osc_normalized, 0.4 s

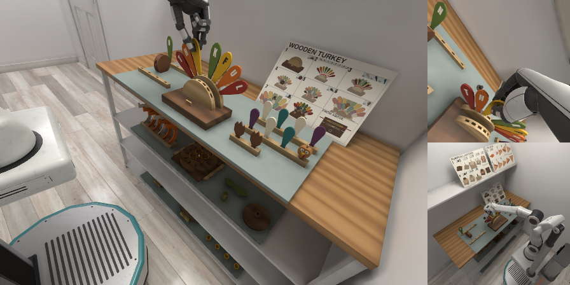R 672 86 1095, 10 -36 -93, 98 19 3, 6, tips 22 52 177, 30 80 178, 6 80 178, -14 57 94, -31 56 85. Base. Camera 219 -557 1297, 54 54 -65, 77 -62 12

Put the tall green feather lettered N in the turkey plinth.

[-0.008, 0.045, 0.116, 0.000, 0.000, 0.000, 0.65, 0.002, -0.047, 0.000, 0.020, 0.052, -0.001, 0.012, 0.057, -0.001, 0.000, 0.000, 0.000, 0.000, 0.000, 0.000, 0.000, 0.000, 0.000]
